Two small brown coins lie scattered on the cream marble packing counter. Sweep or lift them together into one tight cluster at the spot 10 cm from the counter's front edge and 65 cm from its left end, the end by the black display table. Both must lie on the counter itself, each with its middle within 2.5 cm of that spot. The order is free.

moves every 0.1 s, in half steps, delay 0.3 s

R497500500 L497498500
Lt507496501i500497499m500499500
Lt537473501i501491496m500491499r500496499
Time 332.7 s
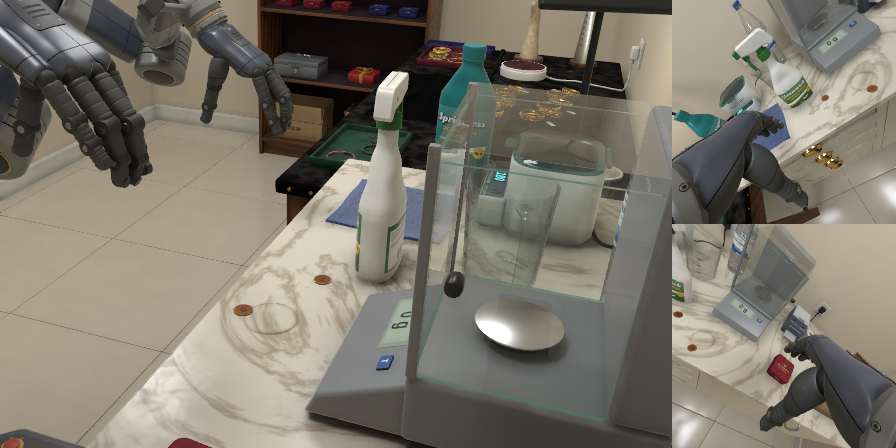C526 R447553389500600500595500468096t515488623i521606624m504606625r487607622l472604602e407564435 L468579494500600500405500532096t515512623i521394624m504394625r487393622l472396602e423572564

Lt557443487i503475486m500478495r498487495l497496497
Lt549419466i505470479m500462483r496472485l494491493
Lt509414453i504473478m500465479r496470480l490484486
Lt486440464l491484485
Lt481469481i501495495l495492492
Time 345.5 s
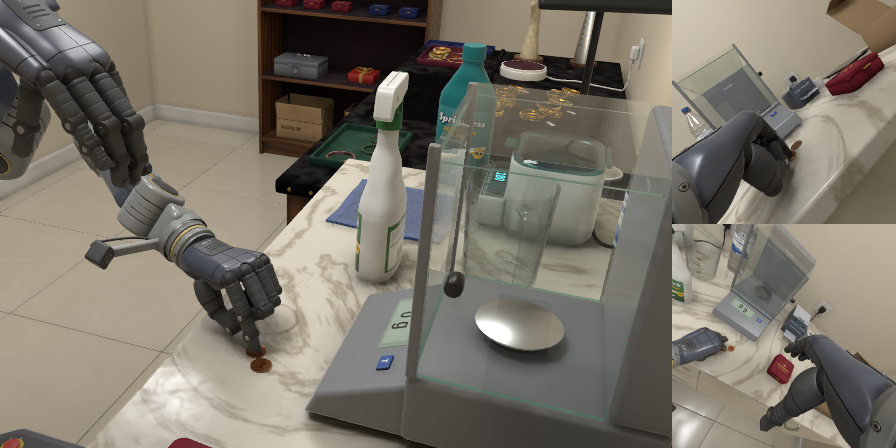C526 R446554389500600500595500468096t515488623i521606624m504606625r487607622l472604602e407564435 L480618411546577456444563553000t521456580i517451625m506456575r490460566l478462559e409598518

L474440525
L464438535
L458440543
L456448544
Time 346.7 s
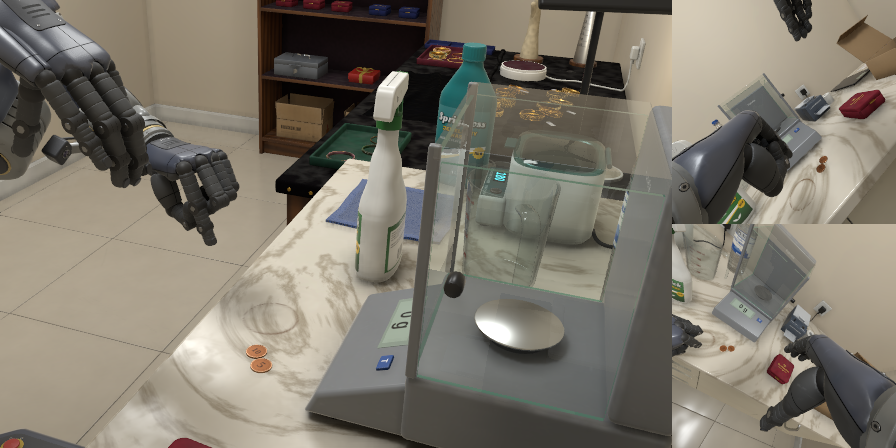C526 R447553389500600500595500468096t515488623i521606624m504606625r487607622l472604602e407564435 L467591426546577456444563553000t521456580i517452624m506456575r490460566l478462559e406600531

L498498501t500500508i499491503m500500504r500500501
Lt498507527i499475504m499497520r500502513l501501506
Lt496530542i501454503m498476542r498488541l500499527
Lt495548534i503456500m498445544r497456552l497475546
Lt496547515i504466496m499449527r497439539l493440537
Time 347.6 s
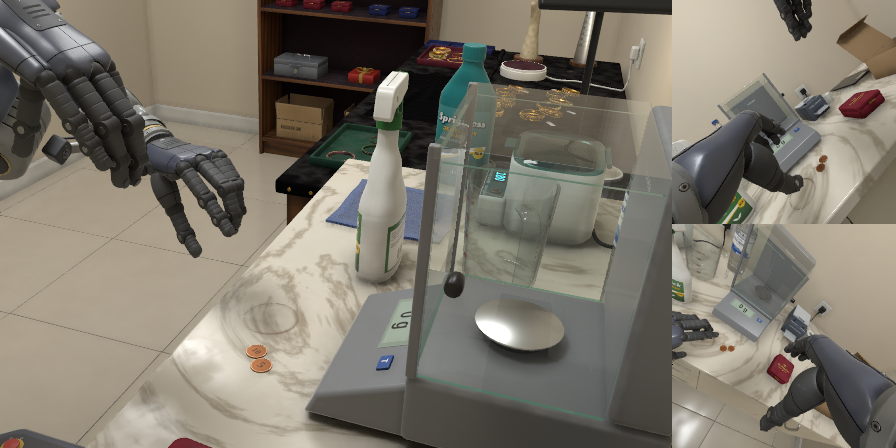C526 R447554389500600500595500468096t515488623i521606624m504606625r487607622l472604602e407564435 L467592426546578457444563553064t516492625i519407628m504420624r488434618l476450601e407599532

hold
Ll500498499
hold
hold
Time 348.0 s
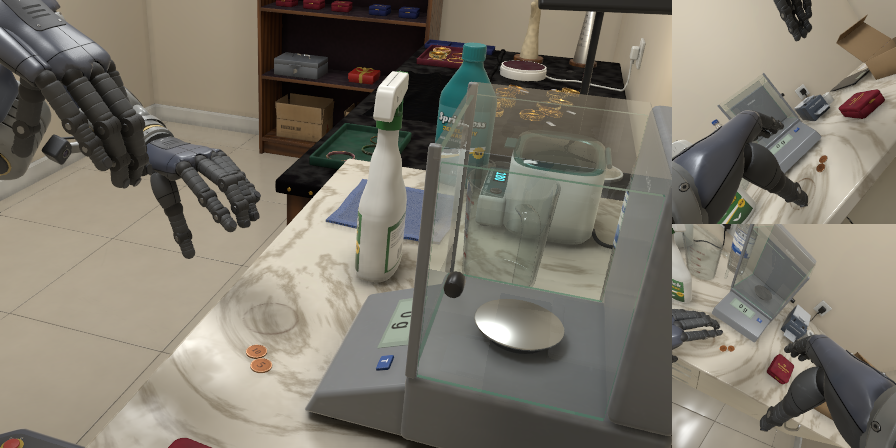C526 R447554389500600500595500468096t515488623i521606624m504606625r487607622l472604602e407564435 L467592426546578457444563553096t515512623i521395625m504394626r488396623l472398604e407599532

hold
hold
hold
hold
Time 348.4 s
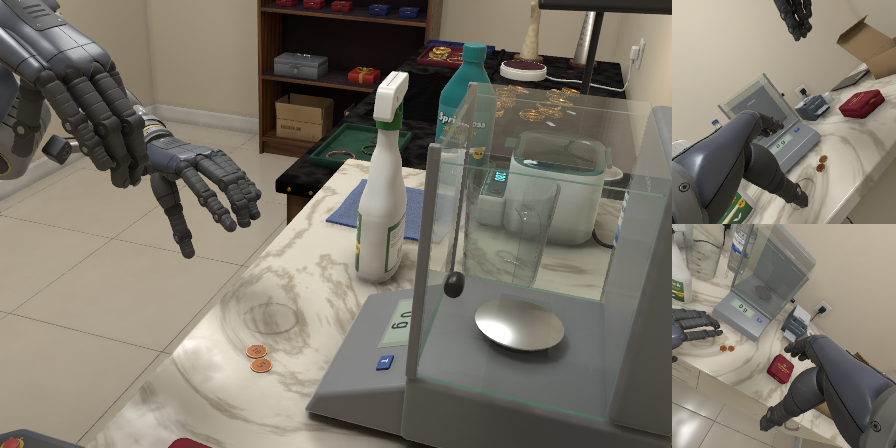C526 R447554389500600500595500468096t515488623i521606624m504606625r487607622l472604602e407564435 L467592426546578457444563553096t515512623i521395625m504393626r487394622l472396602e407599532

hold
hold
hold
hold
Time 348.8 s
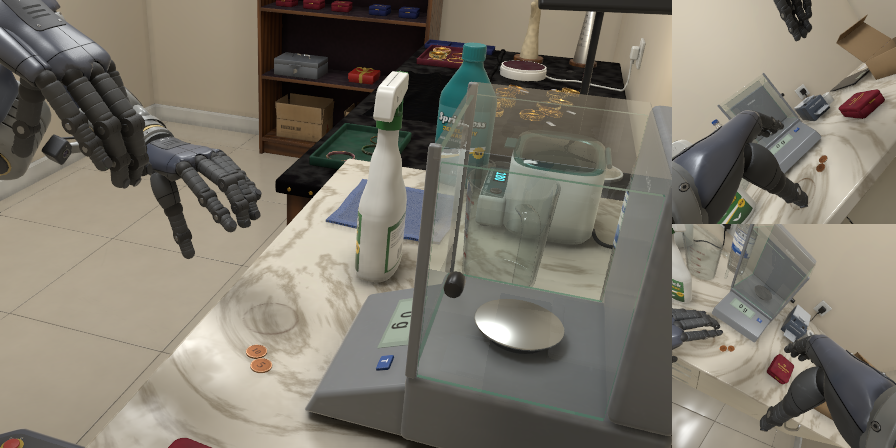C526 R447554389500600500595500468096t515488623i521606624m504606625r487607622l472604602e407564435 L467592426546578457444563553096t515512623i521395625m504393626r487394622l472396602e407599532

done
